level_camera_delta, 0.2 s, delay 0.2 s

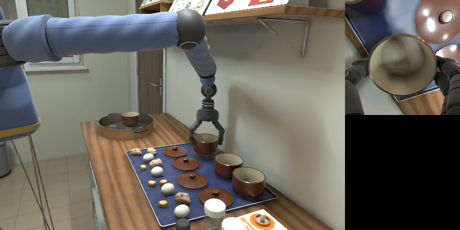R 179 504 1209, 0 100 0, -99 0 11, 117, tips 0 -71 177, 15 68 178, -15 68 178. Base. Camera 599, 0 29 96, 100 -2 0

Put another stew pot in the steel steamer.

R451435527500500500486t500520501i500482500m500483500 B500500500
